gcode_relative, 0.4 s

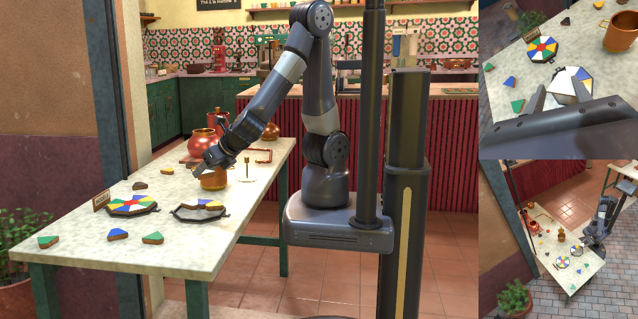R 403 123 958, 70 -29 -65, -37 -93 1, 53. Base. Camera -38 1323 1337, 26 -93 -26, -97 -26 -3

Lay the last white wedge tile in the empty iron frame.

G91 G1 X0.2 Y-0.8 Z0.0 A0.0 B0.0 C0.0 S48.9
M100 (base) -0.5 8.6 0.0
